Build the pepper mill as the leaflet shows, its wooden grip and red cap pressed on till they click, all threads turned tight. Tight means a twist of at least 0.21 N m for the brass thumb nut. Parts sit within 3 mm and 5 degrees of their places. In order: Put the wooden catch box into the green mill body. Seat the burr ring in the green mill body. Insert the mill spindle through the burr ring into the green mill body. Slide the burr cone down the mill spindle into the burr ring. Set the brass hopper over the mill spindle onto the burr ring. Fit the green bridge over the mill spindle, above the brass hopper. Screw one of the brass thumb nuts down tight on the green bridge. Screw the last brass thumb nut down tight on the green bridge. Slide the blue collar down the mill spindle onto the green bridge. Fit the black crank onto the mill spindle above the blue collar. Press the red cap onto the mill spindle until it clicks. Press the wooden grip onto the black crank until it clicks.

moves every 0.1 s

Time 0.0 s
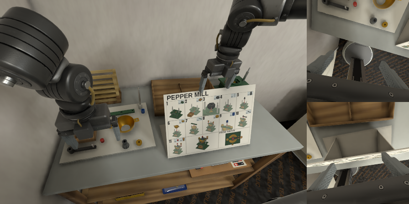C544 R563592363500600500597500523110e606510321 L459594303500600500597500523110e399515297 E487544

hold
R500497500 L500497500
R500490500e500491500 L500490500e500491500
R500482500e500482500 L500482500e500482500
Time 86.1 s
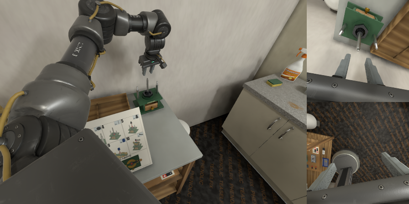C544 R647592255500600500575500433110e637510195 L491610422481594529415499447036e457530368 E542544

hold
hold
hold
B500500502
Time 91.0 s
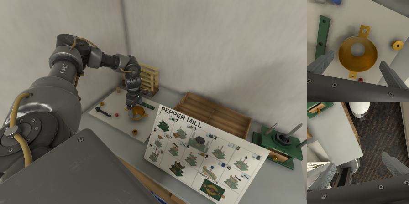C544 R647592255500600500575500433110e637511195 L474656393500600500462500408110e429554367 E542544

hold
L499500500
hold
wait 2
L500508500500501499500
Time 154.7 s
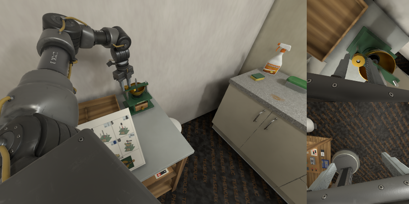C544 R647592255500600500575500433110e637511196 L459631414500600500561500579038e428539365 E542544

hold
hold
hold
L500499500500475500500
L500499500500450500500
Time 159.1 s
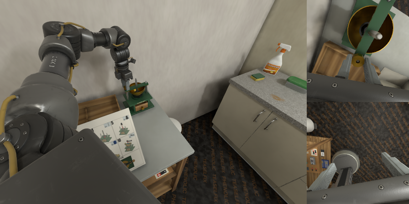C544 R647592255500600500575500433110e637511195 L459631414500600500557500418029e426544366 E542544

L501500499500559500500
L501500499500559500500
L501500499500558500500
L501500499500559500500
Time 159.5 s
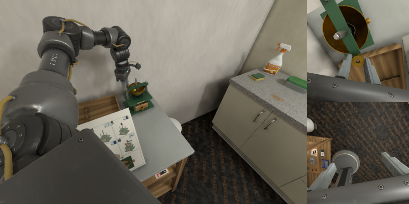C544 R647592255500600500575500433110e637511195 L459631414500600500473500404029e427541365 E542544

L501500499500559500500e500500500
L501500499500559500500
L501500499500560500500
L501500499500559500500e500501500
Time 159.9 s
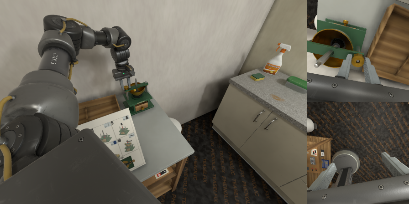C544 R647592255500600500575500433110e637511195 L459631414500600500408500460029e428540366 E542544

L501500498500558500500
L501500498500560500500e499502500
L501500498500559500500
L501500498500559500500e499501500
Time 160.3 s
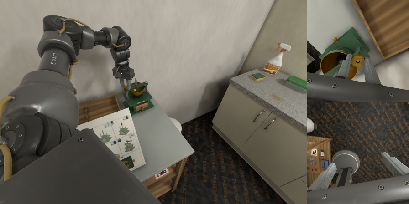C544 R647592255500600500575500433110e637511195 L459631414500600500411500546029e428541365 E542544

L501500498500559500500
L500500498500559500500e499501500
L500500499500559500500
L500500499500558500500e499502500
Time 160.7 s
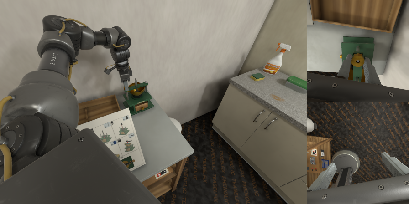C544 R647592255500600500575500433110e637511195 L459631414500600500479500598029e427541365 E542544

L500500499500559500500
L500500499500560500500
L500500499500555500510
L500500499500535500509
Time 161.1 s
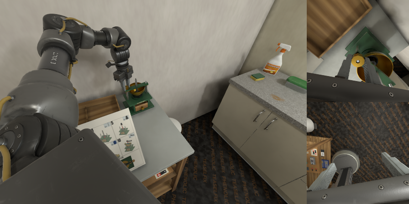C544 R647592255500600500575500433110e637511195 L459631414501600500557500582029e428540365 E542544

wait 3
L500499500500500500500
hold
hold
L500500500
hold
hold
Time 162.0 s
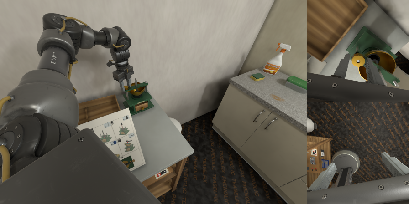C544 R647592255500600500575500433110e637511195 L459631414500600500561500579038e428539365 E542544

L500500500500477500500
L500500500500453500500
L499500500500445501500
L500500500500445500500
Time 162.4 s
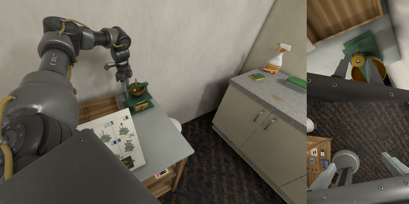C544 R647592255500600500575500433110e637511195 L459631414500600500510500599038e427542366 E542544

L500500500500445500500
L499500500500444500500
L500500500500445500500
L500500499500444500500e499503500
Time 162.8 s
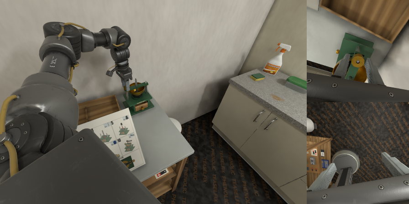C544 R647592255500600500575500433110e637511195 L459631414500600500433500575038e426545366 E542544

L500500500500444500500
L500500500500444500500e500501500
L500500499500445500500
L501499500500445500500e500500500
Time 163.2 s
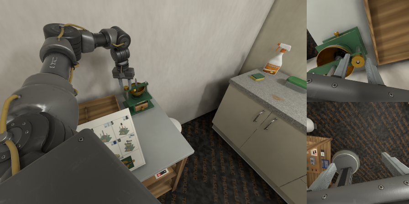C544 R647592255500600500575500433110e637511195 L459631414500600500401500510038e426546366 E542544

L500500500500444500500e501497500
L500499500500445500500
L500500499500445500500e500501500
L500500500500444500500e500500500
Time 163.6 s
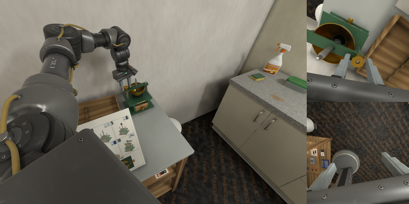C544 R647592255500600500575500433110e637511196 L459631414500600500433500426038e426546366 E542544

L500500500500445500500
L500500500500449500483e500500500
L500500500500467500500
hold
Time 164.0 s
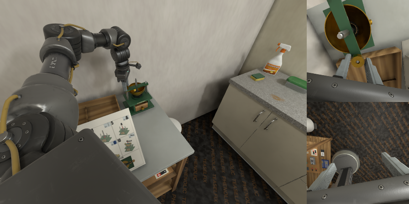C544 R647592255500600500575500433110e637511195 L459631414500600500496500400030e426546366 E542544

hold
L500500499500504500500
L500500499500522500500
L500500499500543500500
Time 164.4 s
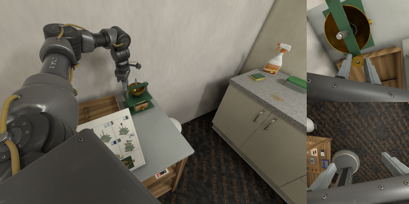C544 R647592255500600500575500433110e637511195 L459631414500600500484500401029e426546366 E542544

L500500499500552500500e502493500
L500500499500554500500
L500500500500554500500
L500500500500554500500
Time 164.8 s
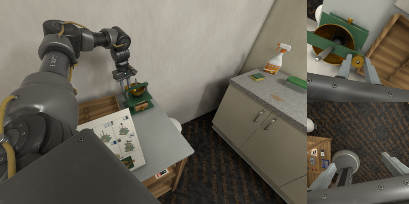C544 R647592255500600500575500433110e637511195 L459631414500600500418500443029e427543366 E542544

L500500500500554500500
L500500500500554500500
L500500500500554500500
L500500500500554500500
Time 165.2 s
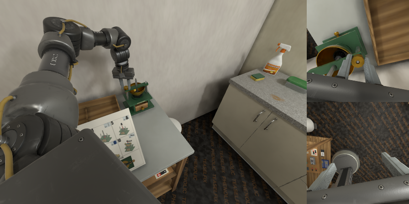C544 R647592255500600500575500433110e637511196 L459631414501600500402501520029e427541366 E542544

L501500500500554500500e500501500
L501500500500554500500
L501500500500553500500e500501500
L501500500500554500500
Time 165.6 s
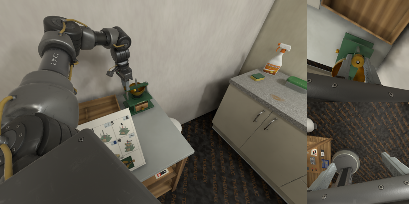C544 R647592255500600500575500433110e637511195 L459631414500600500447500585029e428541366 E542544

L501500500500554500500e500501500
L501500499501554500500
L501500499500555500500
L500500499500550500500
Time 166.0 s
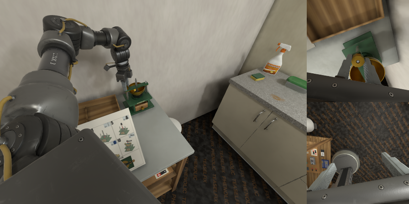C544 R647592255500600500575500433110e637511195 L459631414500600500525500597029e428540365 E542544

L500500499500531500490
L500499500500513500500
L500499500500503500500
hold
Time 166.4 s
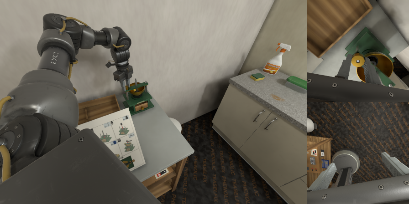C544 R647592255500600500575500433110e637511195 L459631414500600500551500586029e428540365 E542544

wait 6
L499499500500500500514
hold
hold
hold
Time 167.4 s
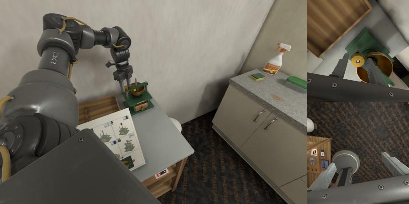C544 R647592255500600500575500433110e637511195 L459631414500600500551500586043e428540365 E542544

hold
hold
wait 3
L496485498500498500500
L488473496500495500500
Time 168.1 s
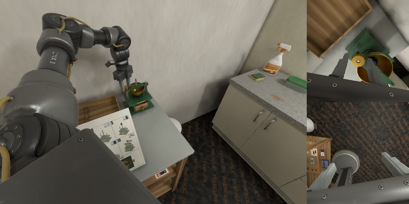C544 R647592255500600500575500433110e637511195 L459630414500600500551500586043e427538365 E542544

L474478492500489500500
L462491488500484500500
L466506489500486500500
L477515493500491500500
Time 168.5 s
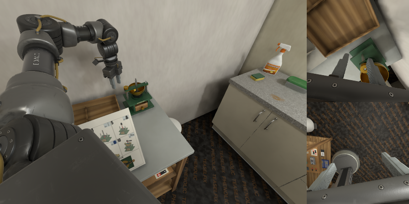C544 R647592255500600500575500433110e637511196 L447623410500600501535499594043e414539360 E542544

L490512497
L498503499499499500500
L501499500
hold
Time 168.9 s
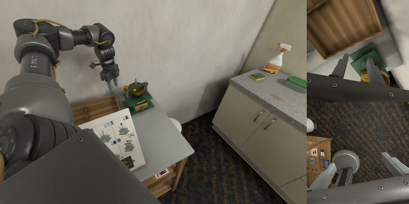C544 R647592255500600500575500433110e637511195 L443627409501600500529500596043e412541359 E542544

hold
B500500505
B500500513
B500500523
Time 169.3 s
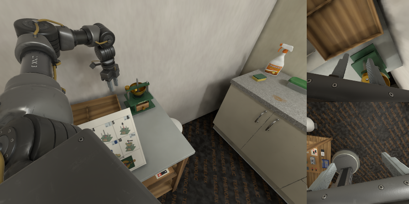C544 R647592255500600500575500433110e637511196 L443627409500600500529500596043e412541359 E542544

R499500501 L499500500 B500500533
B500500542
L497501500500499500500 B500500550
R499499501 B500500556
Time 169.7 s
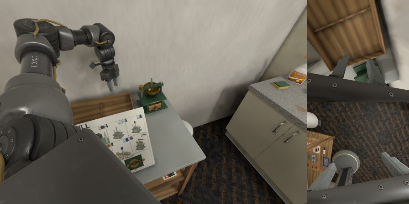C544 R646592255500600500575500433110e637511199 L443627409500600500529500596043e409541358 E542544

L499500499 B500500562
B500500568
B500500573
R499499501 L499500500 B500500576
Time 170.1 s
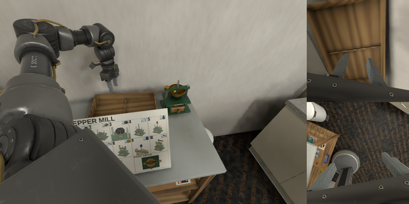C544 R647592255500600500575500433110e637511196 L442627409500600500528500596043e412541359 E542544

B500500578
B500500580
B500500582
R500500499 L499499499 B500500580
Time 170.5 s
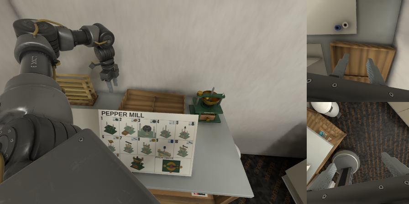C544 R647592256500600500575500433110e637511196 L442627409500600500528500596043e412541359 E542544

B500500577
B500500574
B500500571
B500500564
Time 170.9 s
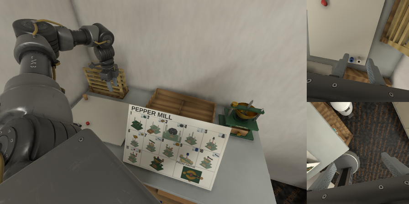C544 R647592256500600500575500433110e637511196 L442627409500600500528500596043e412541359 E542544

L501500500 B500500558
B500500551
R501500498 L502499499 B500500544
B500500535
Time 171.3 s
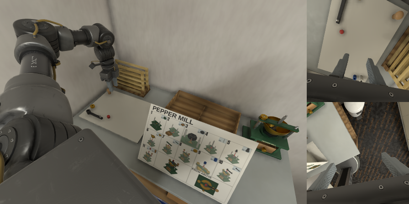C544 R647592255500600500575500433110e637511196 L443627409501600500529500596043e412541359 E542544

B500500527
L501499500 B500500517
R501500498 L502500500 B500500508
L502500500
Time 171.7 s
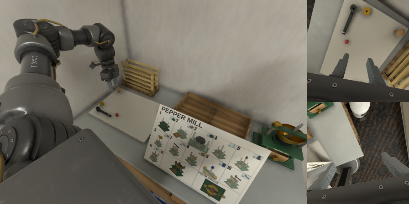C544 R647591255500600500575500433110e637511195 L443627409501600500529500596043e412541359 E542544

hold
hold
R499500500
hold
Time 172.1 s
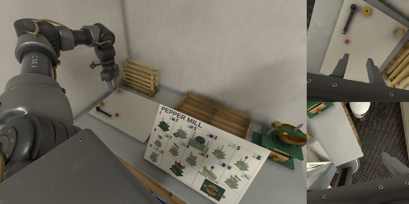C544 R647592255500600500575500433110e637511196 L443627409500600500529500596043e412541359 E542544

hold
hold
L490510503500497500500
L480521507500493500500
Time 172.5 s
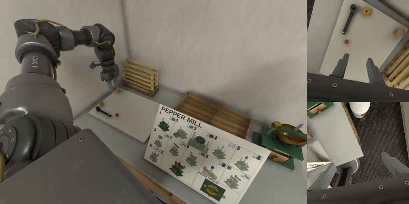C544 R647592255500600500575500433110e637511196 L441628410500600500527500596043e412542359 E542544

L471531510500490500500
L466535513500489500500e496522501
L464537513501488500500e499525501
L464537512501488500500e503525502
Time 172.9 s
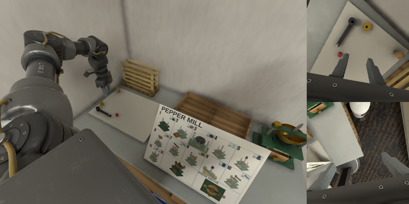C544 R647592255500600500575500433110e637511195 L428643414500600499511500599043e412550360 E542544

Re500500500 L466536512501488500500e509525505
L466537511500488501500
L474533510500491500500
L482528508501494500500
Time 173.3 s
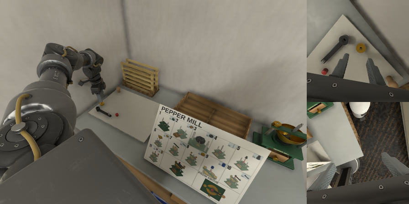C544 R647592255500600500575500433110e637511195 L414659419500600499494501600043e418562363 E542544

L490517503
hold
hold
L501499500
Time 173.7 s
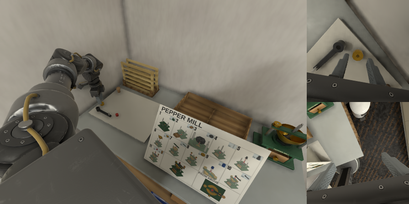C544 R647592255500600500575500433110e637511195 L411663420500600500492500600043e420565363 E542544

hold
L500501501
L500507501500499500500
L501513500
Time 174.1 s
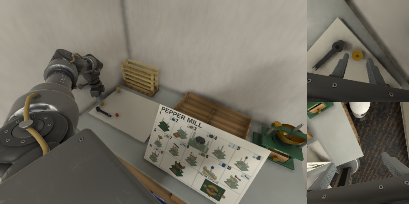C544 R647592255500600500575500433110e637511195 L411664420500600500491500600043e421567363 E542544

L501515499
L500514500
L500510500
L501505500
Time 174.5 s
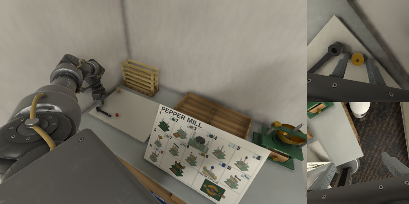C544 R647592255500600500575500433110e637511195 L412670420500600500491500600043e423571363 E542544

hold
L500500500
L499500500500499500460
L500500500500500500460
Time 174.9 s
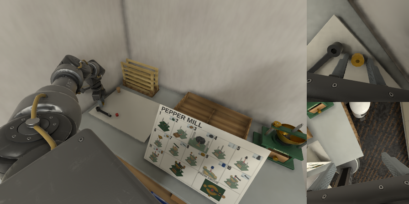C544 R647592255500600500575500433110e637511196 L412671420500600500491500600043e424572363 E542544

L500499500500500500460
L500499500500500500469
hold
hold
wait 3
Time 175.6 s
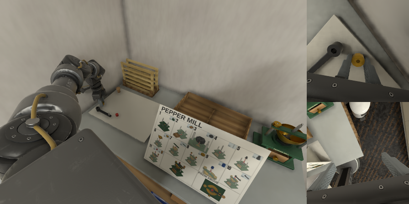C544 R647592255500600500575500433110e637511195 L412671420500600500491500600029e424572363 E542544

L502485500500493500500
L505471499500486500500
L508470498500479500500
L511476498500474500500
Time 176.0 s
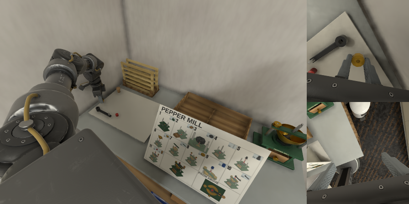C544 R647592255500600500575500433110e637511195 L414662420500600500472500596029e419565363 E542544

L511480498500472500500
L511481499500472500500
L511481499500472500500
L511481498500473500500
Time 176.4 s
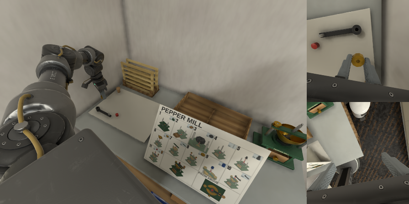C544 R647592255500600500575500433110e637511195 L418653419500600501435499576029e416560362 E542544

L511481498500473500500
L511481498500472500500
L511481499500472499500
L511481499500472499500
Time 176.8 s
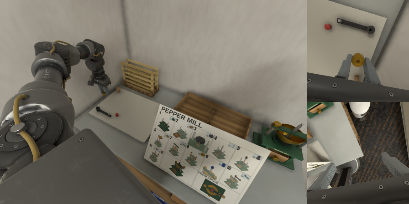C544 R647592255500600500575500433110e637511195 L423645419500600501410500543029e414557361 E542544

L511481499499472500500e502489502
L511481498499473500500e502486502
L512480498500472500500e501486499
L511481498500472500500e500488500
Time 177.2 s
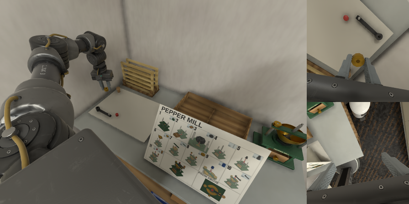C544 R647592255500600500575500433110e637511195 L428637418500600500400500502029e414552361 E542544

L511481498500472500500e502488500
L511481499500472500500e502488500
L511481499500473500500e504488501
L511481498499472500500e504490501
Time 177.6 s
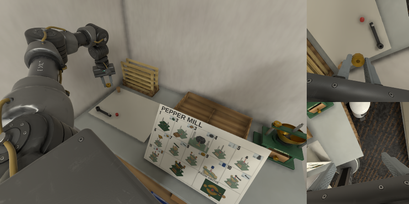C544 R647591255500600500575500433110e637511195 L432629418500600501406500466029e415547361 E542544

L511481498500472500500e506487502
L510481498500473500500e505487501
L511480499500473500500e506487501
L511481499500472500500e507485501
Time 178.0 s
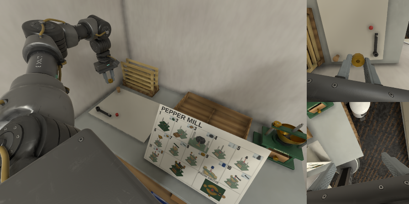C544 R647592255500600500575500433110e637511195 L437620417500600500431500427029e417541361 E542544

L511481498500472500500e506483500
L511481498500473500500e506485500
L509483499500475500500e507488501
L508486499500479500500e506488500
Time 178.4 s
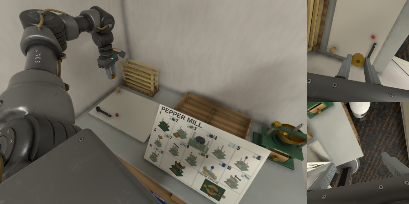C544 R647592255500600500575500433110e637511195 L442612417500600500466500406029e419535361 E542544

L505491499500487500500e504492500
Le502496500
hold
hold
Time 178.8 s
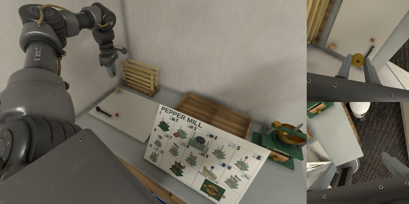C544 R647592255500600500575500433110e637511195 L443610417500600500477500403029e420533361 E542544

hold
hold
L500500499
L500501499
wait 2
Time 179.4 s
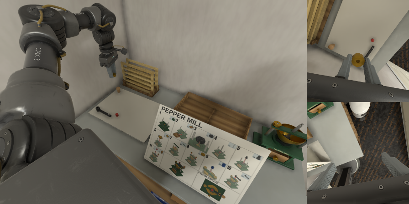C544 R647592255500600500575500433110e637511195 L443610416500600500477500403029e420533361 E542544

hold
B500500498
B500500493
B500500485
B500500476
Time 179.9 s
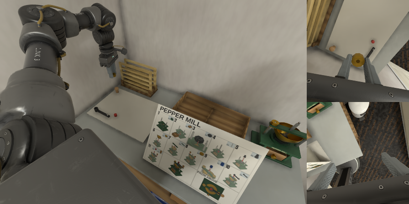C544 R647591255500600500575500433110e637511195 L443610416500600500477500403029e420533361 E542544

R501500498 L502499500 B500500468
B500500461
B500500454
L501499499 B500500448
